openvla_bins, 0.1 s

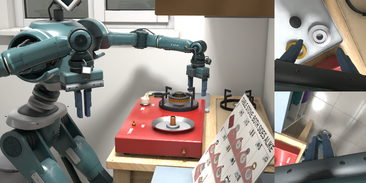R -151 60 1185, 2 97 26, -87 14 -47, 12. L 281 0 1972, 0 97 26, 55 22 -81, 82. Base. Camera 602, -1 -97 -26

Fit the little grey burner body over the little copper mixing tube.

128 128 128 128 128 128 28 128 129 129 128 128 128 189 128 128 128
